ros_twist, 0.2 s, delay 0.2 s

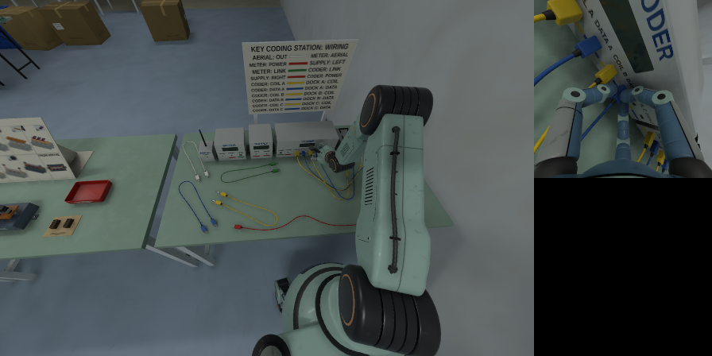R 618 -198 53, 79 -5 -62, 25 -89 39, 12, tips 0 -18 145, 3 3 138, -16 10 145. Base. Head -11 56. Camera 39 196 767, 54 -11 -83, -19 -98 0

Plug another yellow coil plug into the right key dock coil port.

twist: {linear: {x: -0.031, y: 0.017, z: 0.035}, angular: {x: 0.00, y: 0.00, z: 0.00}}
gripper: {position: 0.027}
thumb: {thumb_x: 0.000, thumb_y: -0.005, thumb_z: 0.001}
index: {index_x: 0.015, index_y: 0.003, index_z: 0.006}
middle: {middle_x: 0.000, middle_y: 0.000, middle_z: 0.000}
cmd_vel: {linear: {x: 0.000, y: 0.000}, angular: {z: 0.00}}
head: {pan: 0.00, tilt: 0.00}
